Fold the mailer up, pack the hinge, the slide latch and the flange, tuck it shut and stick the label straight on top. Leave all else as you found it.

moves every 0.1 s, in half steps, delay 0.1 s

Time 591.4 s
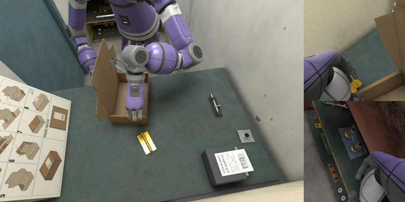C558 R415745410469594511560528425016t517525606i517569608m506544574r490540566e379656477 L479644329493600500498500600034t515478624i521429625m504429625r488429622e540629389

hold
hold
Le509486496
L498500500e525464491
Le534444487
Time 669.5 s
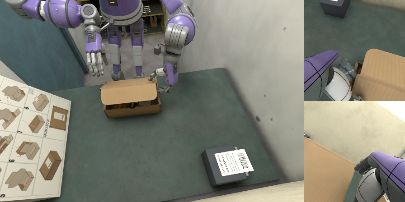C558 R449630376515586451509449414096t515490623i521604625m504604625r487605621e365590429 L502639358437576514443442558044t515483624i521424626m504424626r488423621e535613436

R577542515454466495500e532560506 Lt501496500
R582550510454466493500e542564508
R580552504456468493500e549562508
R558552492471478496500
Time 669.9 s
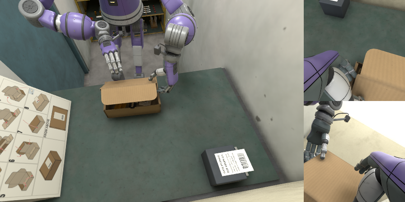C558 R466639378531566431525425439096t515490623i521604625m504604625r487605621e373602430 L502639358437576514443442558044t515483624i521424626m504424626r488423621e535613436

R531548479487488498500
R511536473500496500500
R505524474507500503500
R503510483 Li501501499
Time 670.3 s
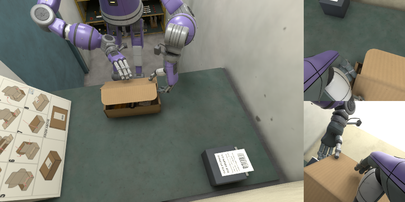C558 R470647374534563431528423443096t515490623i521604625m504604625r487605621e377606430 L502639358437576514443442558044t515483624i521424626m504424626r488423621e535613435

R500502492502500502500
hold
Li500502500
hold
hold
R500502498
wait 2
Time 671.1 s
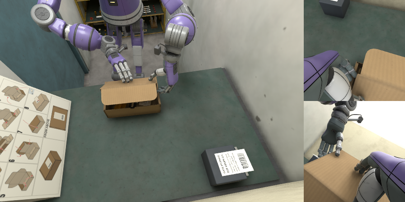C558 R470647373534564431528423443096t515490623i521604625m504605625r487605621e378606430 L502639358437576514443442558044t515482624i521423625m504424626r488423621e535613435

hold
Lt500496499
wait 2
L522476510498520492500
L541454520497542484500t500497500
L542446518494552481500t500500501
L528456509494552481500t500503501i500499501
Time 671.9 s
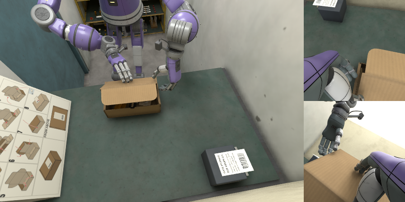C558 R470647373534564431528423443096t515490623i521604625m504605625r487605621e378606430 L507633361446581523451447569040t515479624i521425625m504424626r488423621e539608435

Rm500499500 L518460498492552481500i500499500
L513464495491554484500t500502500
L511466494491554484500
L511464492491552484500
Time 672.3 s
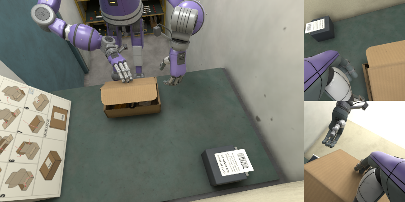C558 R470647373534564431528423443096t515490623i521604625m504605625r487605621e378606430 L512625361467588535474457586043t515482625i521424625m504424626r488423621e540601432

L508464490489554484500
L504468489487554484500
L495472485485554487500
L486474480483554489500
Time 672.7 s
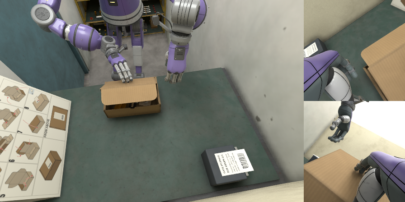C558 R470647373534564431528423443096t515490623i521604625m504605625r487605621e378606430 L514618359491594534505466594043t515483624i521424625m504424626r488423621e539596429

L479478478482552493500
L474482475480552494500
L472482473480552494500
Rm499498500 L467484470481554496500
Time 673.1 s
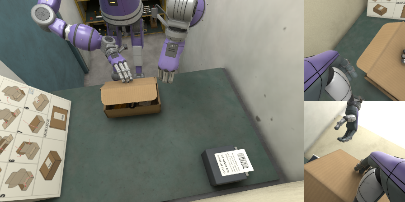C558 R470647373534564431528423443096t515490623i521604625m504605625r487605621e378606430 L510614354507597522538477590043t515483624i521424625m504424626r488423621e537595426

L457486468481554498500
L442494467482552500500
Rm500498501 L423500465482550502500
L411506463484548503500
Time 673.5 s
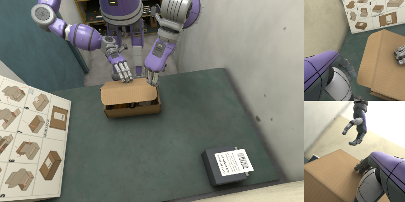C558 R470647373534564431528423443096t515490623i521604625m504604625r487605621e378606430 L500612347514599505568487572043t515483624i521424625m504424626r488423621e530594422

L404508460485546505500
L402510461485544505500
L405516462485544505500
L409522465485542505500
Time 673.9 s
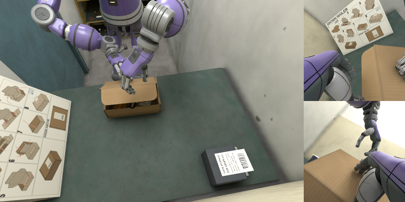C558 R470647373534564431528423443096t515490623i521604625m504604625r487605621e378606430 L481614339510599491588496547043t515483624i521424625m504424626r488423621e518593415

L440536476491528504500
L473544489
L497534496498502500500
hold
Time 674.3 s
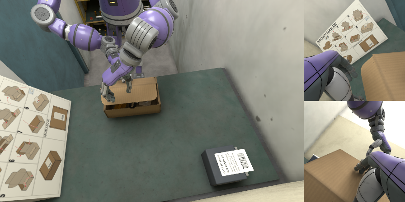C558 R470647373534564431528423443096t515490623i521604625m504604625r487605621e378606430 L470621335506599484595499532043t515483624i521424625m504424626r488423621e512595414

hold
hold
hold
hold
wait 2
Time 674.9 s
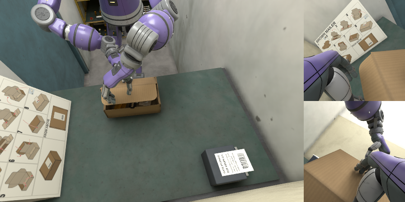C558 R470647373534564431528423443096t515490623i521604625m504604625r487605621e378606430 L470622335506598483595500531043t515483624i521424625m504424626r488423621e512595414

Rm500499500
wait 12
L500504500
L500516502
L499532504
L499542504
L499542504502500502500
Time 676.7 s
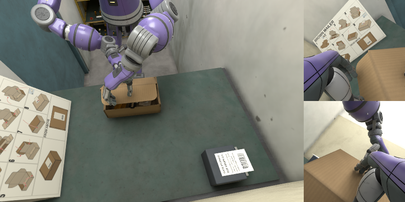C558 R470647373534564431528423443096t515490623i521604625m504604625r487605621e378606430 L470627335506598484595500531043t515483624i521424625m504424626r488423621e512598415

Rm500498500 L499542506507500503500
Rm500499500 L500540508511500504500
L500542512515500505500
Rm500501500 L499538516520500506500
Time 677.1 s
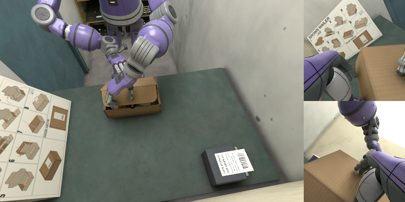C558 R470647373534564431528423442096t515490623i521604625m504603625r487605621e378606430 L470635337503600491595500531043t513482624i521424625m504424626r488423621e511600415

L498536519522500508500
L498532521522500508500t503501500
L499522515513500505500t504501500
Lt505502500
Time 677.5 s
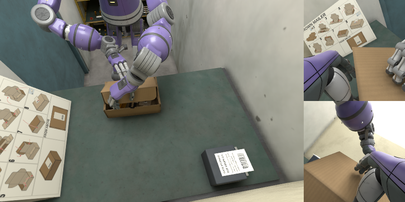C558 R470647373534564431528423442096t515490623i521604625m504604625r487605621e378606430 L469641341499600504595500531043t512482624i521424625m504424626r488423621e508600415

Lt506502501
hold
Lt506502501
hold
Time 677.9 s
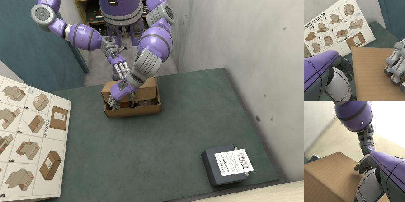C558 R470647373534564431528423442096t515490623i521604625m504604625r487605621e378606430 L469641341499600504595500531043t514482624i521424625m504424626r488423621e508600415

R500500502 Lt506502500
hold
R500498502
hold
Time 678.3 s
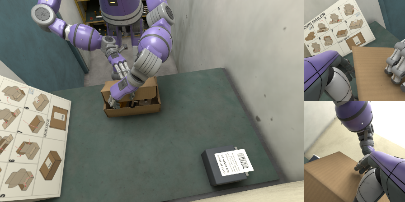C558 R470647373534564431528424442096t515489623i521604625m504604625r487605621e378606430 L469641341499600504595500531044t515483624i521424625m504424626r488423621e508600415

hold
R500500500
hold
Lt504501501
Rt500502500
hold
hold
Rt500502500
Rt500504501
Lt503501500
Rt500504501
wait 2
Lt503501500
hold
Rt499503501
hold
Lt502501500
hold
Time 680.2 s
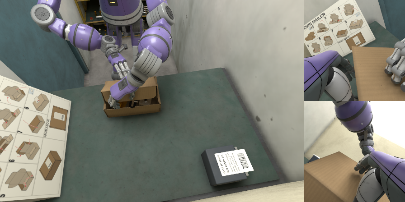C558 R470647373534564432528424442096t515491623i521604625m504604625r487605621e377606430 L469641341499600504595500531044t515483624i521424625m504424626r488423621e508600415

hold
hold
hold
Lt502500500
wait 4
Lt503501500
